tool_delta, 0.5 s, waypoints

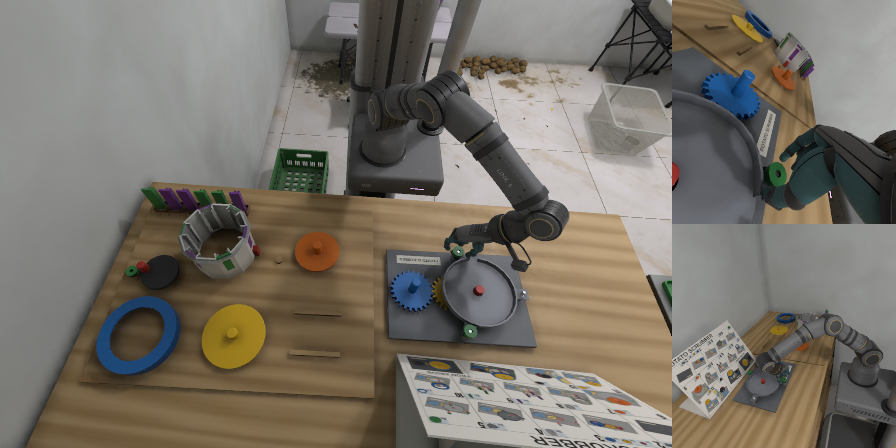R 301 724 372, 0 100 0, -91 0 40, 22, tips 11 15 104, 13 64 105, 5 36 62. Base. Camera 1621, 0 85 53, 100 0 0

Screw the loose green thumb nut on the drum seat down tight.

R497497493500500473509t506493500i500500500m500500499
